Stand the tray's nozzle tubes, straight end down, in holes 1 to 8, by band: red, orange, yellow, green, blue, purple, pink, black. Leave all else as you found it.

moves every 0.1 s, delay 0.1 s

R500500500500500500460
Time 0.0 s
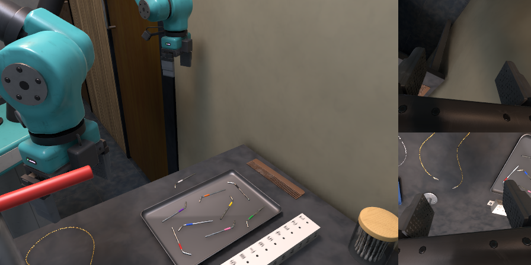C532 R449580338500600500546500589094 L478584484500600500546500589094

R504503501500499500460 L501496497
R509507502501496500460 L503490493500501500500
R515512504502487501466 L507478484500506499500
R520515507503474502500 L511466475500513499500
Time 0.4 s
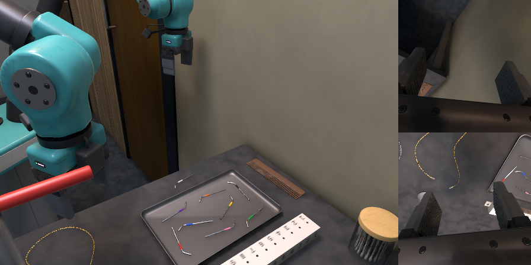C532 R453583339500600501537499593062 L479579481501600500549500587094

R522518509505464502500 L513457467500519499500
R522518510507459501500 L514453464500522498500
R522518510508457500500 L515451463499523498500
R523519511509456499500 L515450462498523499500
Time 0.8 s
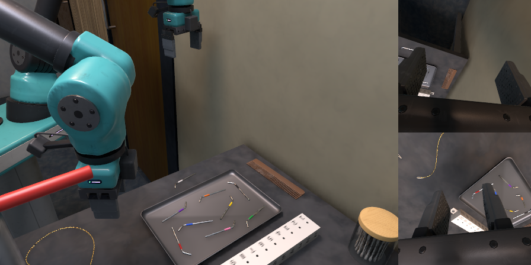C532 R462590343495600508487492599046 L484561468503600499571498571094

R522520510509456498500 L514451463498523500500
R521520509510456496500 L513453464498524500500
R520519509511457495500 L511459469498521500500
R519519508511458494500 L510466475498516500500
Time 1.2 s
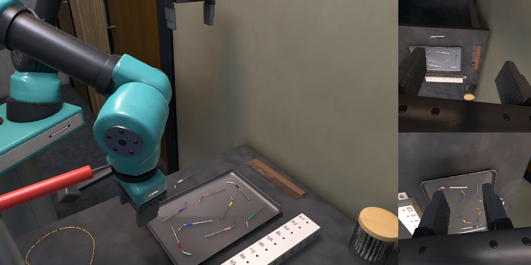C532 R471598347490598517429481568046 L490540452503600495591499542094

R518519507511457493500 L508476482498510500500
R517519505512457491500 L505485489
R516519504513458490500 L503493495
R514518503513460490500 L501498498
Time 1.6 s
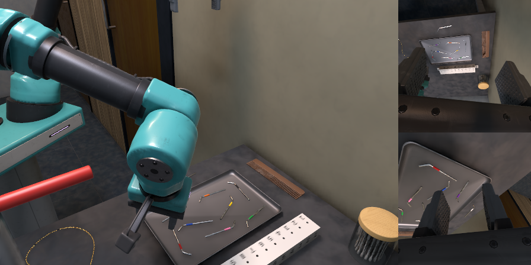C532 R479607350487595527402484507046 L493530445502600493595500530094

R513518502511466491500
R513519501508475492500
R512518502505485494500
R508514501502494498500
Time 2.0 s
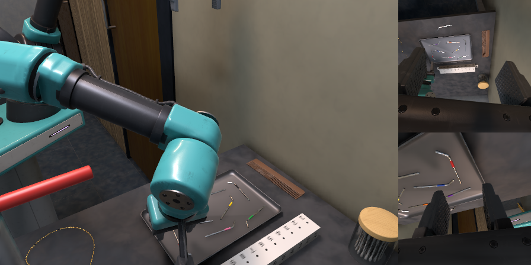C532 R485615351484593534408499462046 L493530445502600493595500531094

R504508500
R501504500
hold
hold
R500500500500500500465
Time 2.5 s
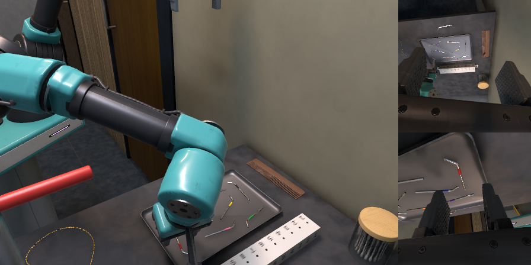C532 R486618351484592535409500459046 L493530445502600493595500531094

R500501501
R500503501
R500505502
R500505502
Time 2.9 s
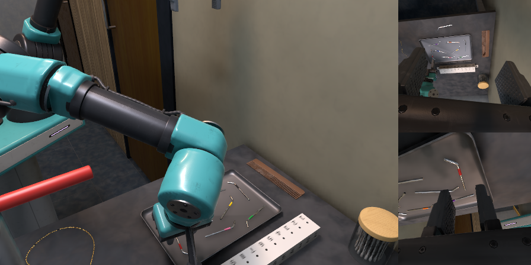C532 R486618352484592535409500459026 L493530445502600493595500531094

R500505502
R500505502500501500500
R500506503
R500505502
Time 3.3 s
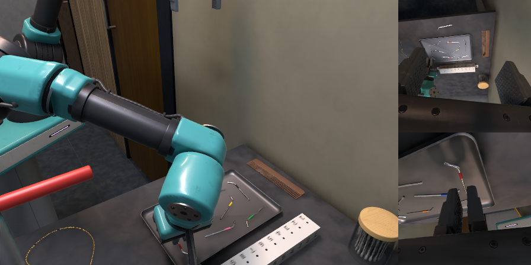C532 R486621353484592535409500460011 L493530445502600493595500531094

R501505502
R500505502
R500505502
R500505501
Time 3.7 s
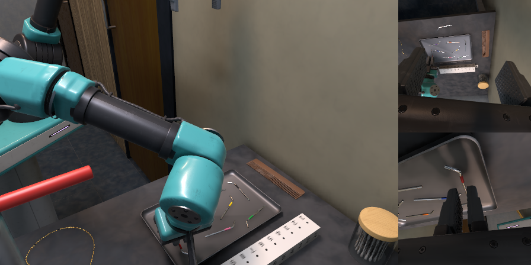C532 R486623354484592535408500460011 L493530445502600493595500531094

R500505500
R500505500
R500505500
R500506500
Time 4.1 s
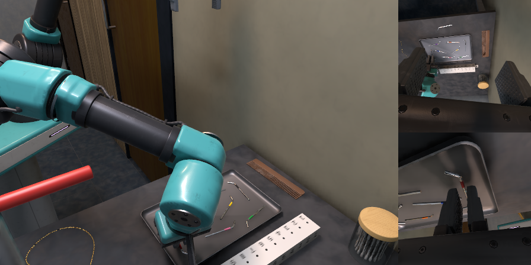C532 R486625354484592535408500460011 L493530445502600493595500531094

R500505500
R500503500
R500502500
R500502500
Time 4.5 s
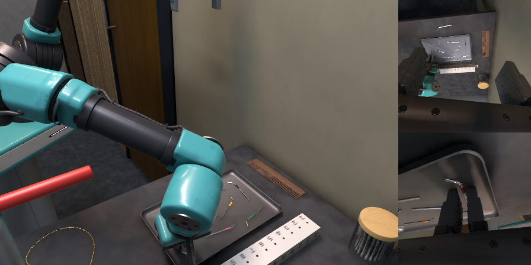C532 R486627354484592535408500460011 L493530445502600493595500531094

R500500500
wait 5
R501500498
R501500497
hold
R500501500
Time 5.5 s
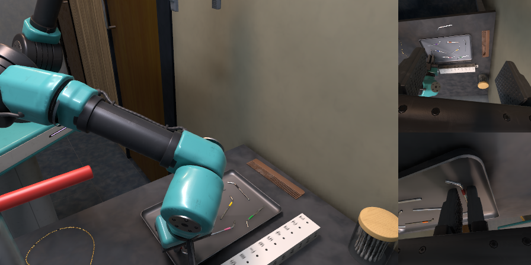C532 R487627353484592535408500460011 L493530445502600493595500531094

R500501500500500500489
R500501500
hold
hold
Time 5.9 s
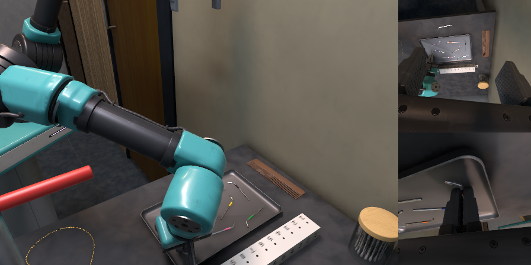C532 R487627353484592535408500460002 L493530445502600493595500531094

hold
hold
R501495501
R504487501500502500500
R511479503500511500500
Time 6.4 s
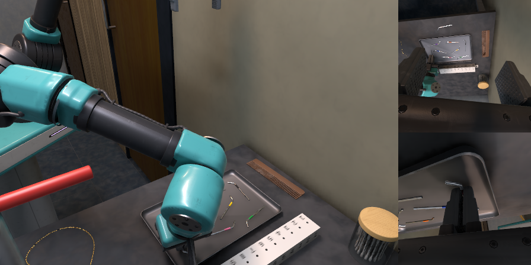C532 R487626353485592535408500460002 L493530445502600493595500531094

R518476504501522501500
R522479504502534502500
R522484503503543504500
R521487502506546505500
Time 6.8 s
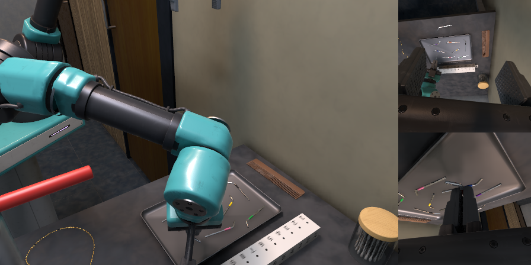C532 R495617355497591540400498499002 L493530445502600493595500531094

R520489501508547505500
R520490499510547506500
R520490498512546507500
R519490497515546507500
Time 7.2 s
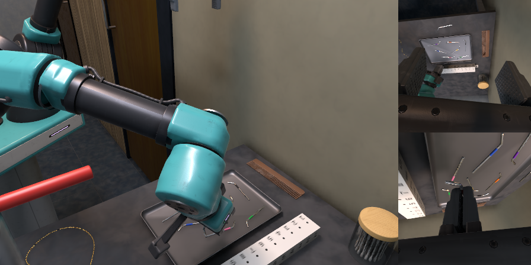C532 R505611355523586546430482569002 L493530445502600493595500531094

R519491496517545507500
R518492496519543508500
R517494496521543509500
R515494496523543509500
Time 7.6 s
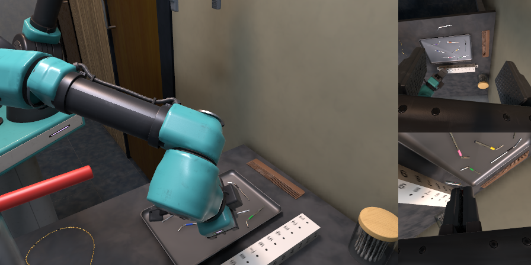C532 R512608354542578547481457588002 L493530445502600493595500531094

R515495496525542508500
R514495497527541508500
R513497498528539508500
R512498499530538508500
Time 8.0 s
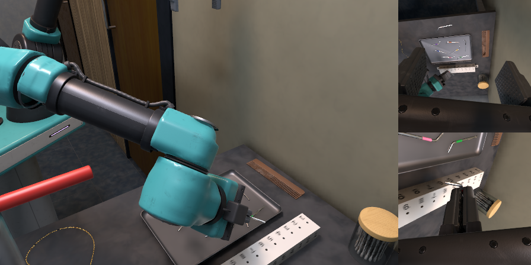C532 R518606352561567543538428559002 L493530445502600493595500531094

R512499501532538507500
R511500502533537506500
R512500503535536506500
R512500505536535505500
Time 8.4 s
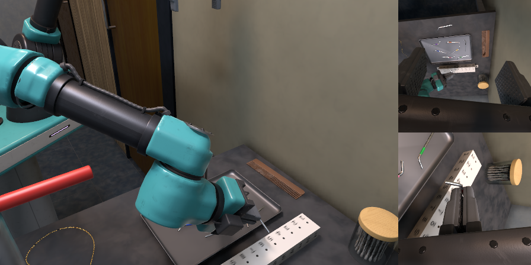C532 R523606353576556534561422491002 L493530445502600493595500531094

R512501507537534505500
R512501508539533503500
R513501509539532502500
R517501510539530501500
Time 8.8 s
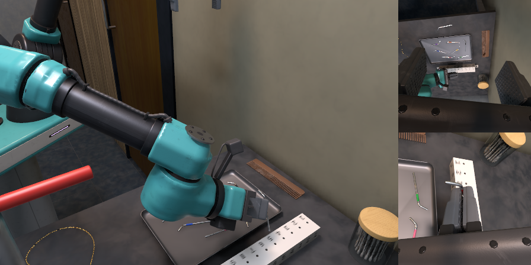C532 R530606356588544518538458418002 L493530445502600493595500531094

R520501511537528500500
R523502509528521500500
R524502507517512499500
R522504505508506499500
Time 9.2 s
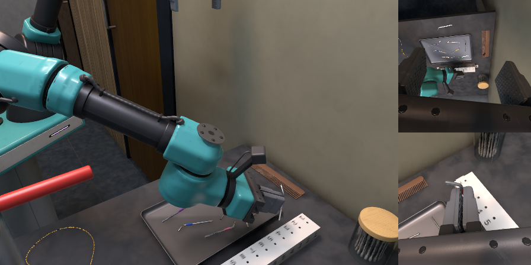C532 R539607361592539508509499400002 L493530445502600493595500531094

R517504502
R511504501
R507503500
hold
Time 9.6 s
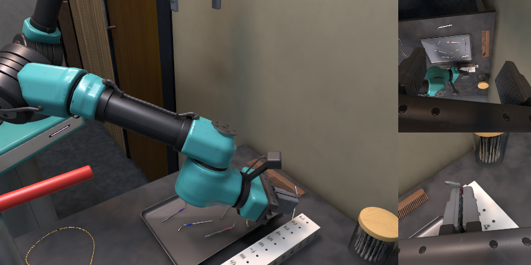C532 R544609361592538507507500400002 L493530445502600493595500531094

hold
hold
R504501501
R508501501
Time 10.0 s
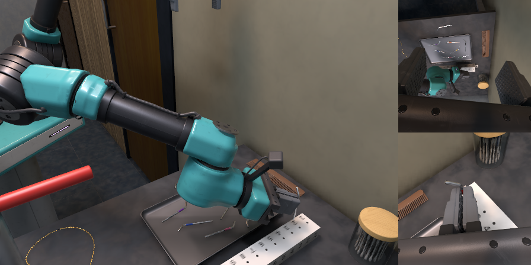C532 R545608361592538507507500400002 L493530445502600493595500531094

R511502501
R513502500
R513502500500500500500
R511502500
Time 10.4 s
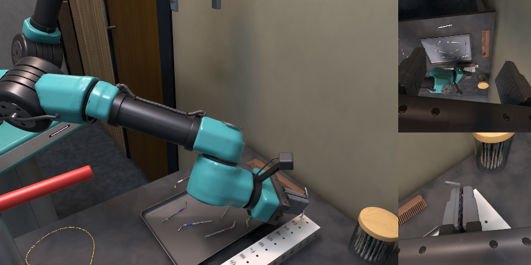C532 R550609362592538507508500400002 L493530445502600493595500531094

R508502500
R505501501
R503500501
hold
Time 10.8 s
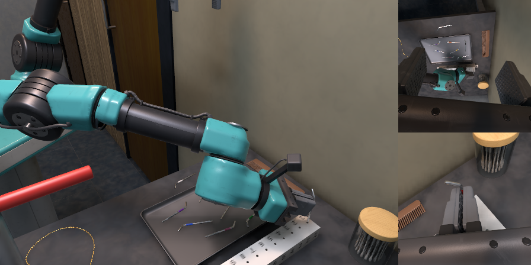C532 R553610362592538507508500400002 L493530445502600493595500531094

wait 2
R500501499
R499503499
R499504500
R500503500
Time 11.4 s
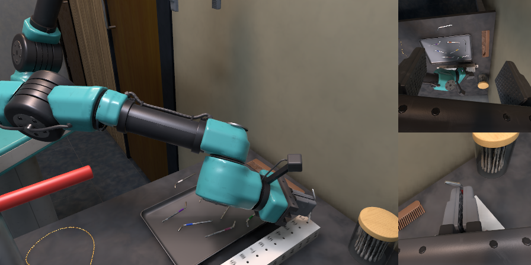C532 R553610362592538507508500400002 L493530445502600493595500531094

R500503500
R500502500
R500502500
R500503500
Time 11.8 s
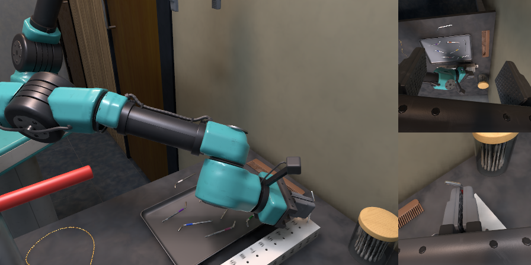C532 R553612362592538507508500400002 L493530445502600493595500531094

R500503500
R500504500
R500505500
R500506500
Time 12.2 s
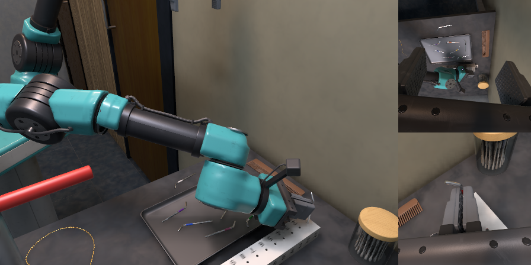C532 R553613362592538507508500400002 L493530445502600493595500531094

R500505500
R500505499
R500505500
R500506500
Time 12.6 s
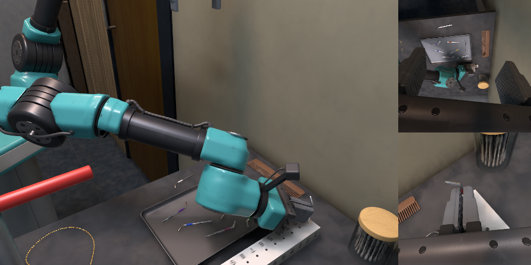C532 R553615362592538507508500400002 L493530445502600493595500531094

R500505500
hold
hold
hold
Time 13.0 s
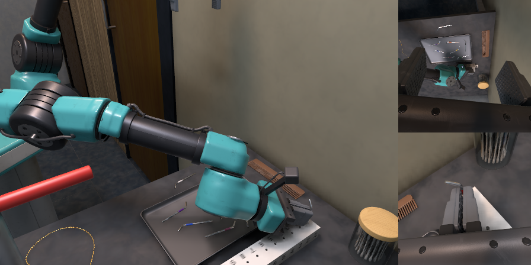C532 R553617362592538507508500400002 L493530445502600493595500531094

R500500500500500500511
hold
hold
hold
R498499500 L500503498500500500460
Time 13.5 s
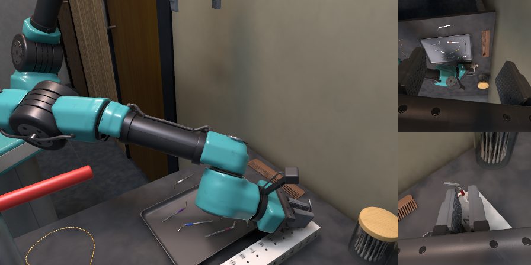C532 R553617362592538507508500400013 L493530445502600493595500531094

R495497499499500500500 L501509493500500500460
R489493496496498500500 L502518486501495500460
R481488494491495500500 L504529479502487499463
R473480489483489501540 L506537474503479498500
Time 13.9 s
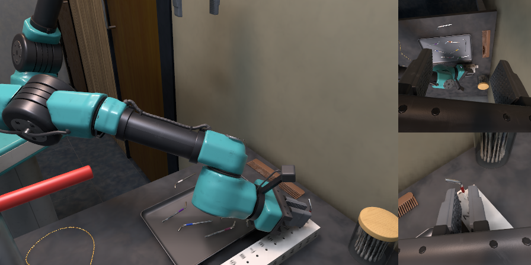C532 R550616361592538507509498400013 L494534442502600493594500533074

R468475486475481503540 L507540473504472497500
R467472484469476504540 L506540473504469496500
R468470483466472504540 L506541472503469495500
R470468484466470504540 L506542472501470495500
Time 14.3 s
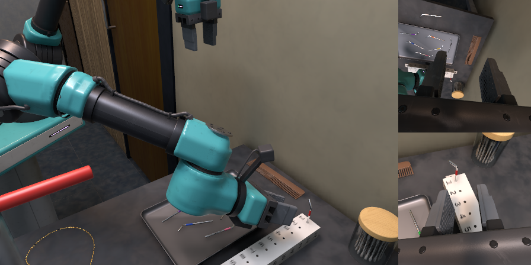C532 R538606355588544515532464412038 L496551430507600501574494567046

R469466483466470505540 L506544470501471494500
R469465483467470505538 L505544470500472494500
R469464483469469505500 L505544470499473494500
R469463483470469505500 L505544471498473494500
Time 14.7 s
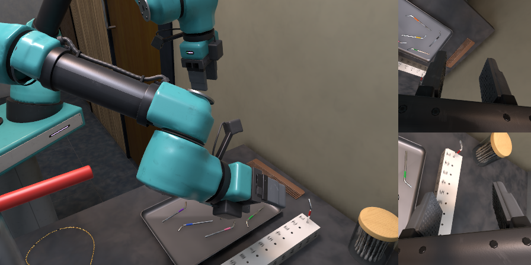C532 R524591348576559525564434461074 L499570418513599507538488592046

R468462484470469506500 L504545471498473493500
R467461485471468506500 L503545471497472493500
R467461486473467507500 L502545472496472493500
R468462487474467508500 L502544473495473493500
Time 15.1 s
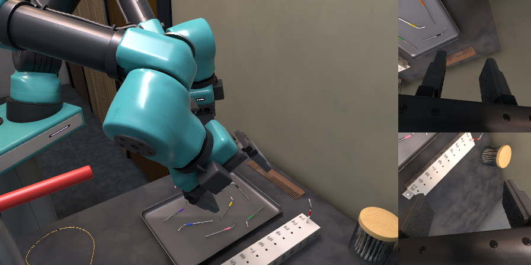C532 R511575341559576527572435525094 L501590405518598511496489599046

R467461488475467509500 L502544473494475494500
R466462488476465510500 L502542475495480495500
R466463488478464512500 L502535480497488497500
R466465489480464514500 L501526485498495499500
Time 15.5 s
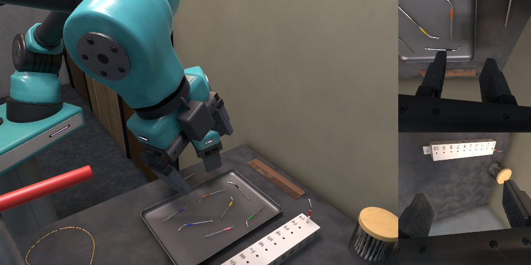C532 R496558335537591519551463577094 L502609393523597512460498592046

R466465490482464516500 L501517492
R467468491484463517500 L501510496
R468471492487463518500
R470474493491466517500
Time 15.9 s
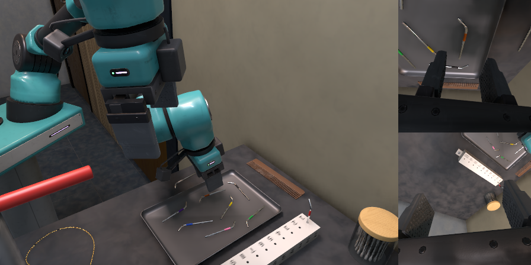C532 R482544331509599505506494600094 L502617389523597512456500590046

R475479494495472514500
R481485495497480510500
R488490497499487505500
R493494499500493502500
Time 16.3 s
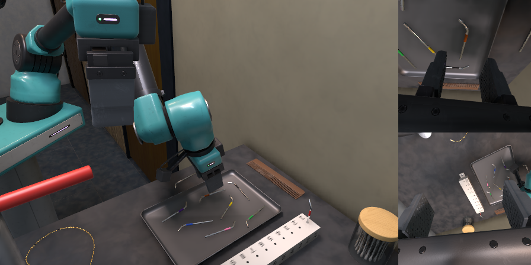C532 R470534328489599495462500593094 L502617389523597511456500590046

R497497499500497501500
hold
hold
hold
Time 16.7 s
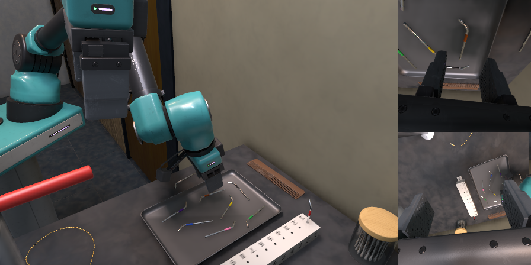C532 R469533328488599495458500591094 L502617389523597511456500590046

L500502500500500500464
L500504500
L501505500
L501505500
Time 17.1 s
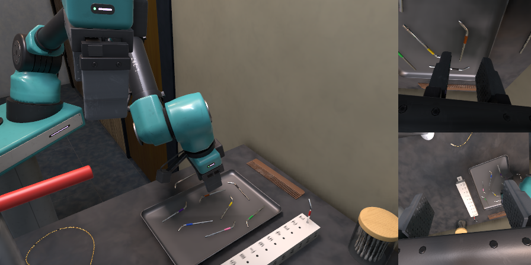C532 R469533327488599495458500591094 L503619389523597511456500590027

L501505500
L501505500
L501505500
L501505500
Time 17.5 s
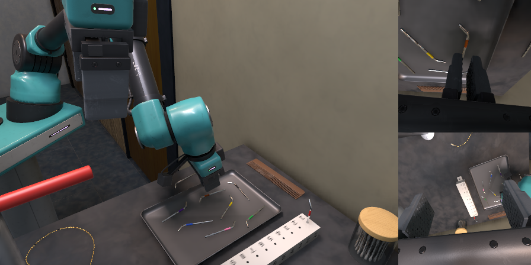C532 R469533327488599495458500591094 L503621389523597511456500590010

L501505500
L500505500
L500505500
L500505500
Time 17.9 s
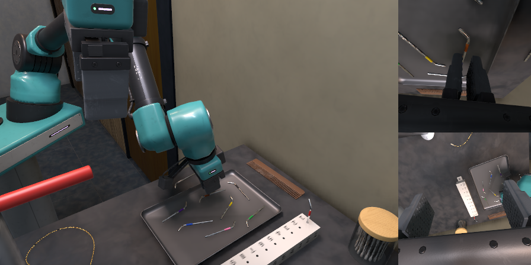C532 R469533327488599495458500591094 L503623389523597511456500590010

L500505500
L500505500
L500505500
L500505500
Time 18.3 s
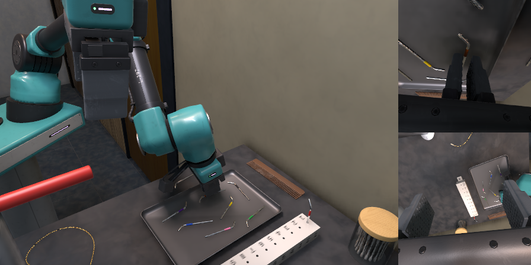C532 R469533327488599495458500591094 L503625389523597511456500590010

L500505500
L500504500
L500503500
L500503500
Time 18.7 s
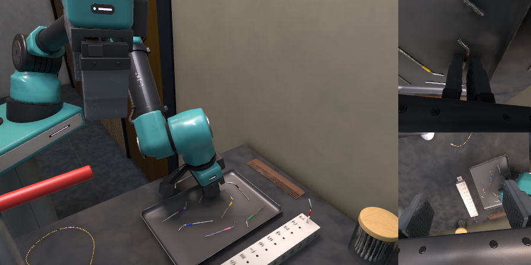C532 R469533327488599495458500591094 L503627389523597511456500590010

hold
L500500500
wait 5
L499500500
L498500499
hold
L499501500
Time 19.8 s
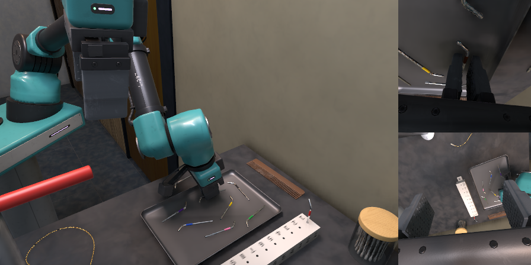C532 R469533327488599495458500591094 L503627388523597511456500590010

L500501500500500500490
hold
hold
hold
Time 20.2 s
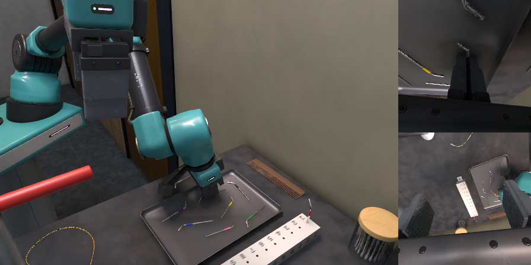C532 R469533327488599495458500591094 L503627388523597511456500590002

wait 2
L501495500
L504488499
L511480495496496503500
L517477492492490507500
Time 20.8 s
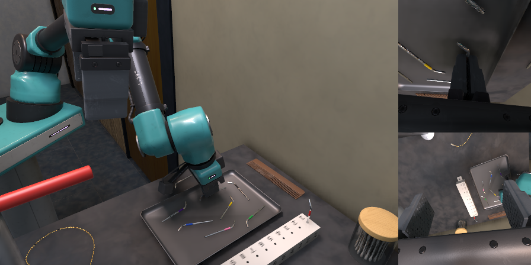C532 R469533327488599495458500591094 L503625388523597511456500590002

L521479492484483511500
L524484491477477515500
L526487490472475516500
L526489487470474515500
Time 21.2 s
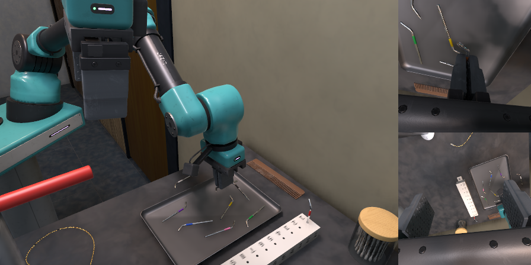C532 R469533327488599495458500591094 L514615384504599487431512572003

L527490486469474513500
L529491484468473512500
L529491482467474511500
L529493481467474510500
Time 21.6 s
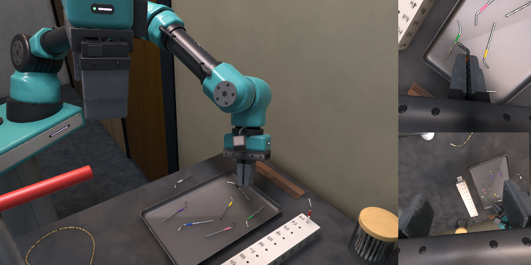C532 R469533327488599495458500591094 L524611378499586449409521537003

L527494482469475508500
L525495482470476507500
L523497483472478506500
L520499484475480505500
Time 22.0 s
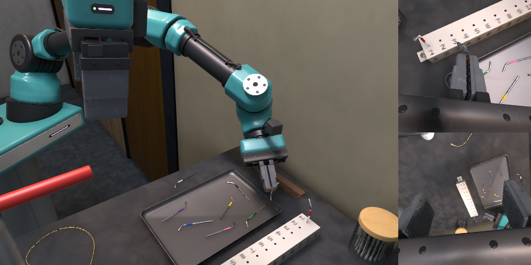C532 R469533327488599495458500591094 L536608370516554418402515491003

L521499484479483504500
L520501483483487504500
L516502485490492502500
L511504489
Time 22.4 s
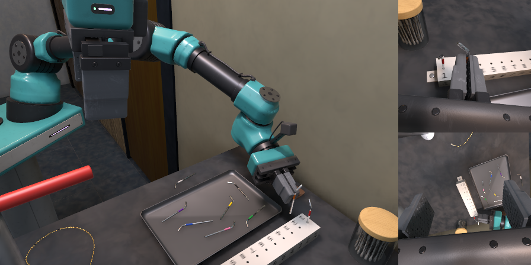C532 R469533327488599495458500591094 L545607363534529411407501465003

L506504492
L503504495
L501503497
hold
